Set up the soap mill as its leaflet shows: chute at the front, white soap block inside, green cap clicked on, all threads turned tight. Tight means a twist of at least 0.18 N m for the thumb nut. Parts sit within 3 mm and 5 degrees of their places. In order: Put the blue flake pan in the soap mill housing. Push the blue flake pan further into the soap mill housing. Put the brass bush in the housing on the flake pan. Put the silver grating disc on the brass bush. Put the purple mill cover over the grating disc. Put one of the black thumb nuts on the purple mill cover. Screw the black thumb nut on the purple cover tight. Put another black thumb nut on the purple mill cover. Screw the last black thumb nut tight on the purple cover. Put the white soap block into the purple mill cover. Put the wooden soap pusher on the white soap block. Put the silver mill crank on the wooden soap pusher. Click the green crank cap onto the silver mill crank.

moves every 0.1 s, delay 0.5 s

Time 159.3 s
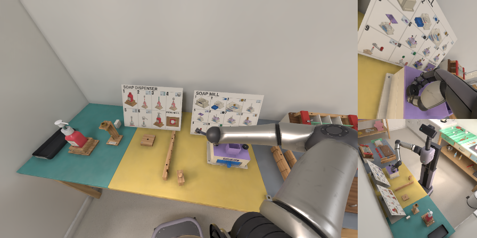C546 R551640341500600500573500568019t510523604i519555605m504555605r492536547e588558288 E488546

Rt504489500i500509500m501510500r500499504
Rt503493500i500507500m502506500r500499504
Rt502498500r500499505
Rt501501500i499501500r500499504
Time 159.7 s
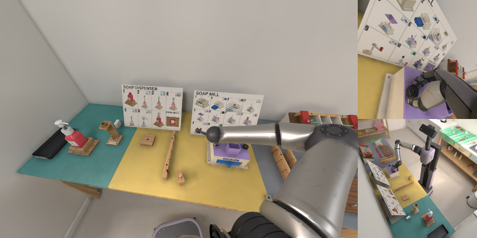C546 R551640341500600500574500567024t508520604i521557605m504557605r492536547e588558288 E488546

Rr500499504
hold
hold
R499488499
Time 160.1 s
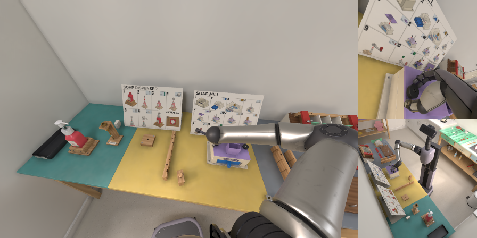C546 R551640341500600500574500567041t512512604i521565605m505566605r492535551e588558288 E488546

R499476500t500496500i500504500m500504500
R498472503t500488500i500512500m500512500
R498476507
R498485506
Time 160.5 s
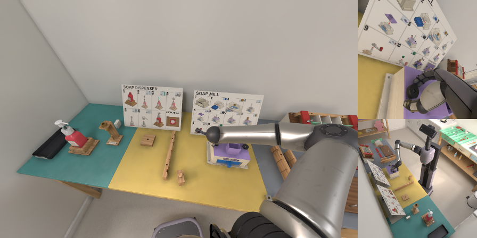C546 R551640341500600500574500567040t512513604i520566605m505566605r492534555e588558288 E488546

R498492504
hold
hold
hold
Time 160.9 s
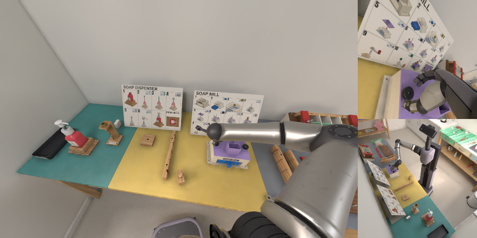C546 R551633342499600500574500567054t512506605i520573606m505572605r492534555e589556286 E488546

B502502502
B509507510
B519516521
B528524531
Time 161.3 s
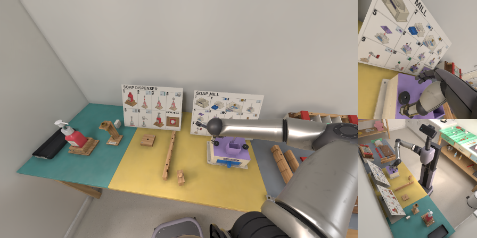C546 R551631343500600500574500567064t512501604i520578605m505577605r492534555e588555286 E488546

B535531539
B541536546
B545540551
B546542553
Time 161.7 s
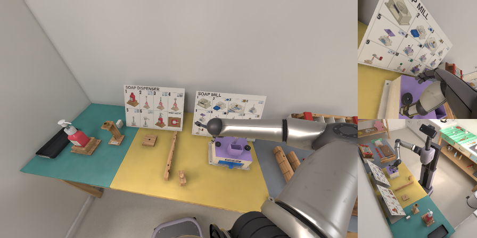C545 R550630344499600501574500567064t512501604i520578605m505577605r492534555e586555288 E488546

B546542553
B543539550
B539535545
B533529538
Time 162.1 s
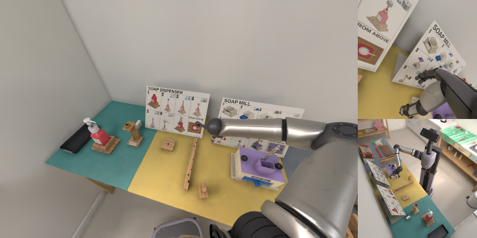C546 R550631343500600500574500567064t512501604i520578605m505577605r492534555e588555286 E488546

B526522529
B517514519
B507506508
hold
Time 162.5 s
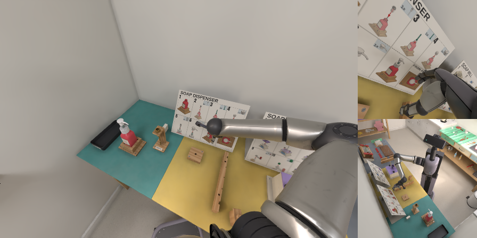C546 R551631343500600500574500567064t512501604i520578605m505577605r492534555e589555285 E488546

hold
hold
hold
hold
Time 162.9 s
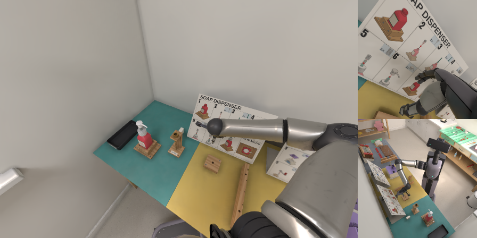C546 R551631343500600500574500567064t512501604i520578605m505577605r492534555e590555284 E488546

hold
hold
R486498509499498499500
R471497521497495497500
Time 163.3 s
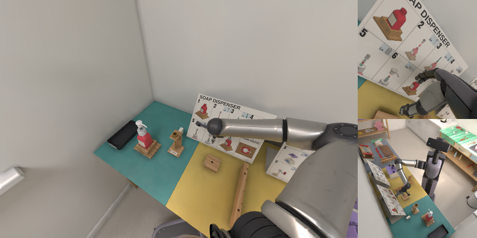C546 R551631343500600500574500567064t512501604i520578605m505577605r492534555e588555286 E488546

R457496531496493495500
R450496535495491495500
R447497537495491495500
R447498537495491495500e444504531
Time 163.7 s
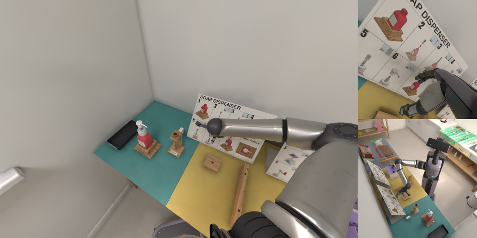C546 R550631344500600500574500567064t512501604i520578605m505577605r492534556e587554287 E488546

R447500537496491495500e443511528
R447503536496490495500e443516524
R448509536496490494500e440521520
R450516534497490494500e440528516
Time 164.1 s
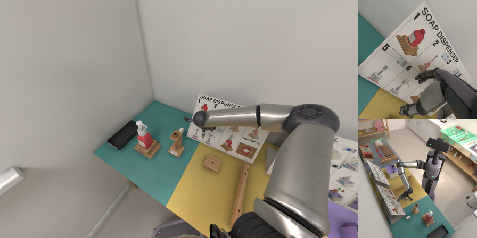C546 R535630356506600494567500574064t512501604i520578605m505577605r492534556e570550300 E488546

R457527529497491494500
R467536521498492495500
R481538512499494496500
R492533505500496498500
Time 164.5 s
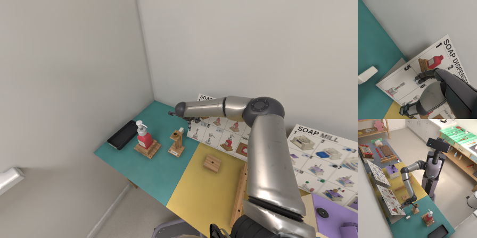C546 R516631369514598489558500581064t512501604i520578605m505577605r492534556e549555309 E488546

R499521501
hold
hold
hold
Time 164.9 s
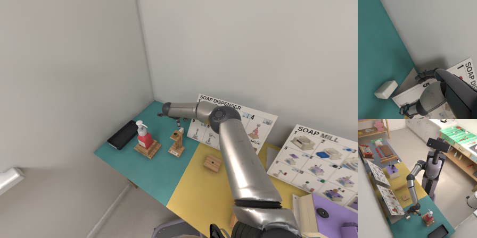C546 R504642377521597487550501587064t512501604i520578605m505577605r492534556e531567312 E488546

hold
hold
hold
R500498499
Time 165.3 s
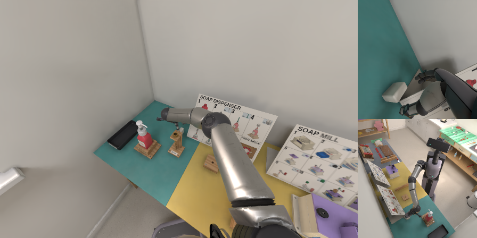C546 R504648378522597488549500587064t512501604i520578605m505577605r492534556e529571312 E488546

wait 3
R498509498500499500500
R497520498500498499500
R497527497
R497526498499498499500
R498517498500499500500
hold
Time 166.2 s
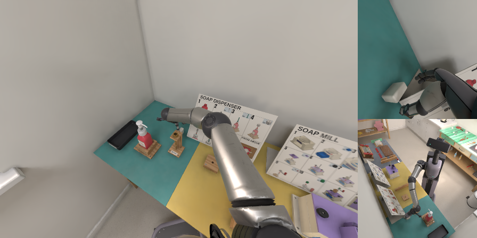C546 R504648378522597488549500587064t512501604i520578605m505577605r492534556e529571312 E488546

R500501499
Rt500505500i500496500m500496500
Rt500506500m500495500
Ri500495500m500495500
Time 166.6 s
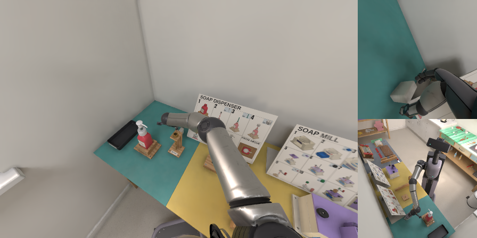C546 R503657377523596487546500589064t512501604i520578605m505577605r492534556e526577311 E488546

Rt500505500i500495500m500495500
Rt500505500i500495500m500495500
Rt500505500i500495500m500495500
Rt500505500i500495500m500495500
Rt500505500i500495500m500495500
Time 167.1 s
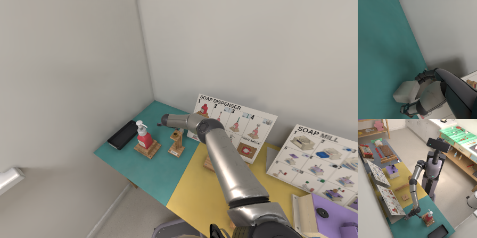C546 R503658377523597488547500589056t512505604i520574605m505574605r492534556e526578311 E488546

Rt501500500i501500500m501500500
Rt501506500i500498500m500498500r500500499
Rt501513499i500495500m500495499r500500497
Rt501517498i499493499m499493498
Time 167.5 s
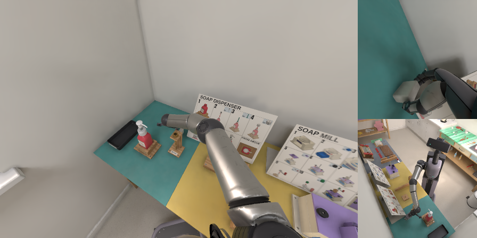C546 R503658377523597488547500589046t512510604i520569605m505568605r492534556e526578311 E488546

Ri499493499m500493498
Rt501517497i499491498m500491498r500500498
Ri499491499r500500498
Rr500500498
Rr500500498
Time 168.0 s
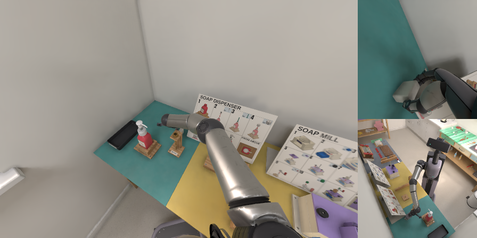C546 R503658377523597488547500588042t513512605i520567606m505567605r492534553e526578311 E488546

hold
R500497499r500500498
R500486499e506492501
R500472499500499500500
R500457498500493500500r500501499
R500448498500486500500e527460500
R501443497500481500500e532457497
R502442496500479500500t500516497r500501499e534459494
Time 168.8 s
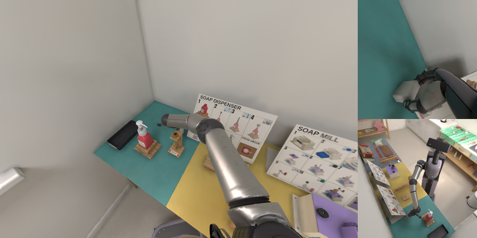C546 R503657377523597488547500589042t513512605i520567605m506567605r492534549e526577311 E488546

R504441496500478500500
R506441495499478500500
R509442494499477500500
R511443492500478500500e540472482
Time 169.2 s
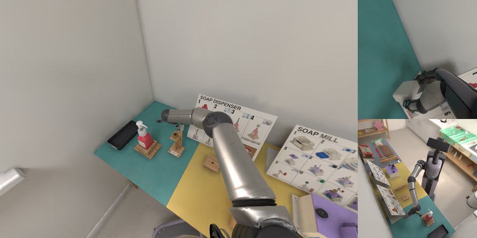C546 R503643377524597491537500593042t513512605i520567605m506567605r492535548e535564312 E488546

R515444490500478500500
R519446489500478500500
R525449486500478500500
R530453484500477500500
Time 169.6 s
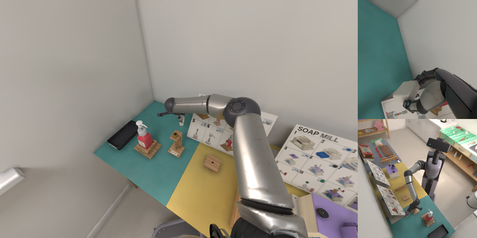C546 R505622376526597497511500599042t512512604i520566605m506566605r492536547e547550307 E488546

R537460481500477500500e553501469
R542466479500478500500e554510468
R546474477500478499500
R547480476500478499500
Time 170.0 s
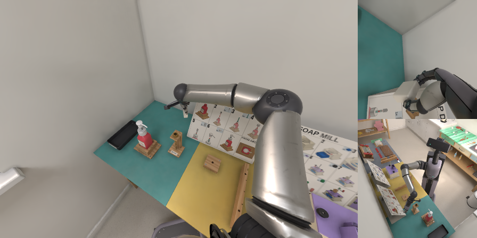C546 R511603374526597504484500599042t512512604i520566605m506566605r492536547e562543300 E488546

R545487477499479499500
R539491480499482500500
R525495486499488500500
R511497493
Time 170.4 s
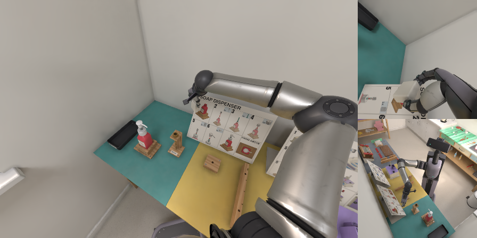C546 R524590368523597512457499590042t512512604i520566605m506566605r492536547e581545288 E488546

R502499498
hold
Rt502517497i500492499
hold
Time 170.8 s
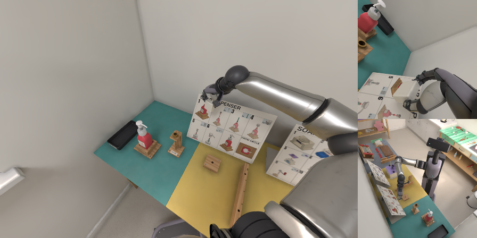C546 R539585361520597517437500577042t512512604i520566605m506566605r492536547e593553278 E488546

hold
B498500497
B494499487
B489498472
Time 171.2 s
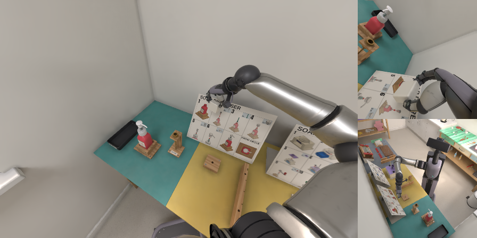C546 R541585360519597517434500575042t512512604i520566605m506566605r492536547e594553278 E488546

B483498458
B478497446
B474497437
R499498498 B472497432
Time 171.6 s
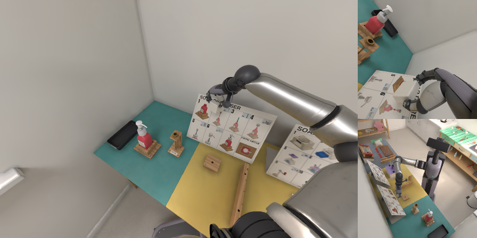C546 R541585359520597517434500576042t513512604i520566605m506566605r492536547e595553276 E488546

B471497429
B471497429
B472497433
B476497441
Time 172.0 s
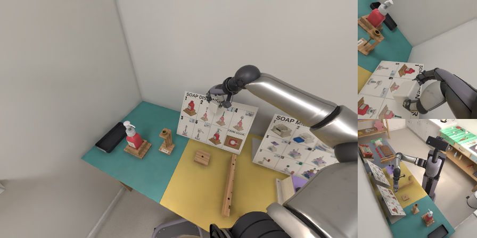C546 R541585359520597517435500576042t513512604i520566605m506566605r492536547e596553273 E488546

B480498451
B485498463
B491499477
hold
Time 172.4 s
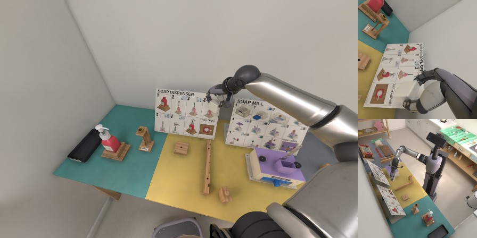C546 R541585360519597517435500576042t513512604i520566605m506566605r492536547e595553274 E488546

hold
hold
hold
hold
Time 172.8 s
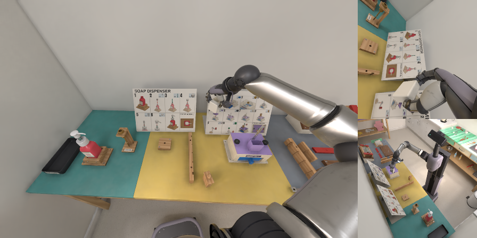C546 R541585360519597517434500576042t513512604i520566605m506566605r492536547e594553278 E488546

hold
hold
hold
R512499494500494500500
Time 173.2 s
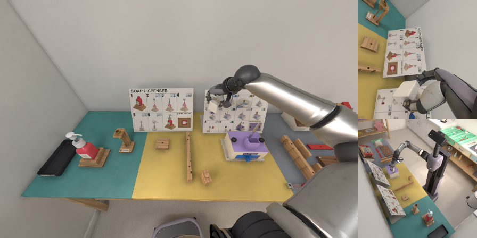C546 R541585360520597517435500576042t513512604i520566605m506566605r492536547e594553277 E488546

R526499489500489500500
R540499483500483500500
R546499481500481500500
R549499480500479500500
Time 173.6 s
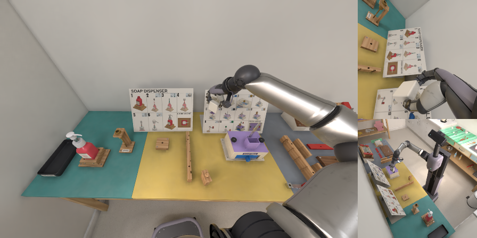C546 R541585360520597517435500576042t513512604i520566605m506566605r492536547e594553278 E488546

R549500480500479500500
R549500481500478500500
R549501480500478500500
R549501481500478499500
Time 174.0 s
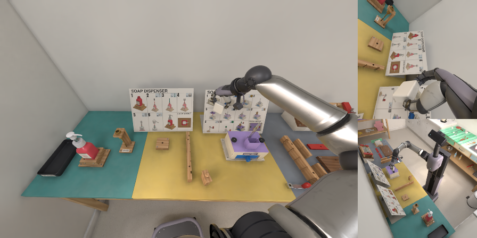C546 R551585356517597519425500566042t513512604i520566605m506566605r492536547e600561271 E488546

R549501480500479499500
R550502481500479499500
R548504481500479500500
R542510483499481500500
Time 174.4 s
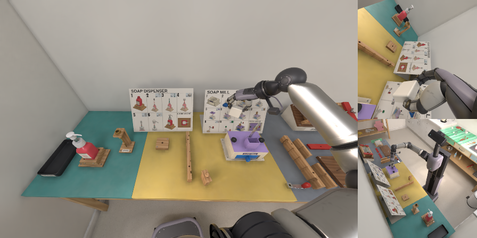C546 R568585349511597523410500544042t513512604i520566605m506566605r492536547e603569264 E488546

R533518487499484500500
R520533492499490499500
R509547496
R502555498
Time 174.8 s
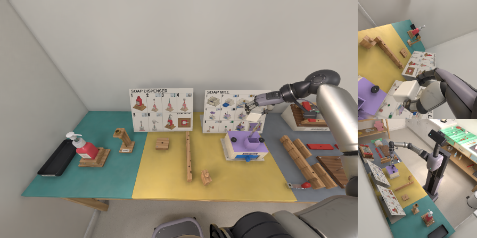C546 R586586343505596526402500519042t513512604i520566605m506566605r492536547e604572262 E488546

R500555499
R499547500
R499536499
R498521499
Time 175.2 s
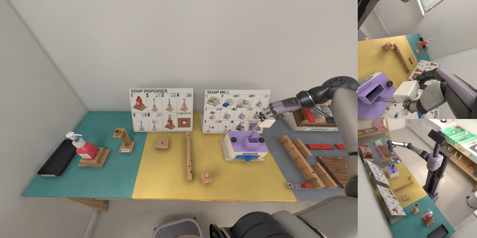C546 R597594339500596526400499502042t513512604i520566605m506566605r492536547e604574261 E488546

hold
hold
hold
R499499500
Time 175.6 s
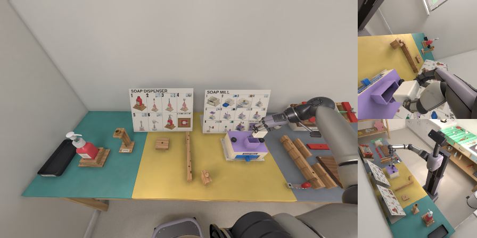C546 R597613339500597526400500501042t513512604i520566605m506566605r492536547e605579259 E488546

hold
R499500500
R499502501
R498504501
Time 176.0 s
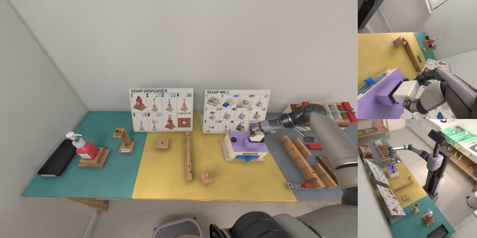C546 R597617339500597526400500501042t513512604i520566605m506566605r492536547e605579258 E488546

R498505501501501500500
R498504500
R499503500
R499502500t503517498
R499502500
R499503499
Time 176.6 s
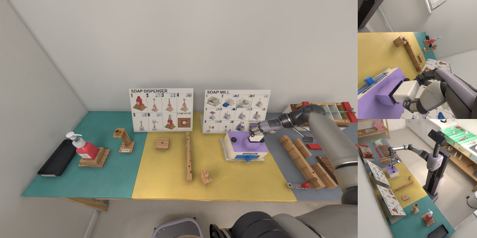C546 R597618339500597526400500502042t513512604i520566605m506566605r492536547e605579258 E488546

R499503499
R499503499t500517497
hold
hold
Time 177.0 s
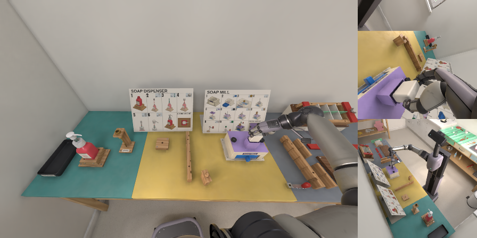C546 R597620339500596527400500502042t514512605i520566605m506566605r492536547e605580258 E488546

hold
hold
R499499500
R499502500
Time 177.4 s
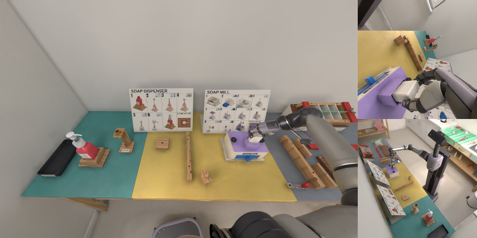C546 R597621339500596527400500502042t514512605i520566605m506566605r492536547e605580258 E488546

R499507500
R499513500
R499515499
R499514499
hold
R499504499t499517497
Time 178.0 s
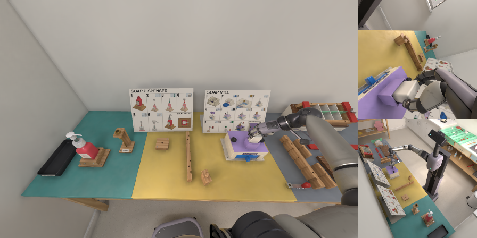C546 R597622339500596527400500502042t514512605i520566605m506566605r492536547e605580258 E488546

hold
hold
Rt500510498i499495499m500495499
Rt501502500i500499500m500499500
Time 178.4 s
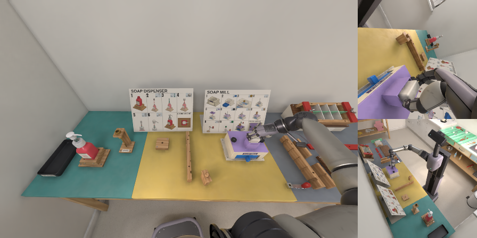C546 R597627339500596527400500502042t514512605i520566605m506566605r492536547e605580258 E488546

Rt501499500i500501500m500501500
Rt501498500i500503500m500503500
Rt501497500i500504500m500504500
Rt500495500i500507500m500506500r500499501
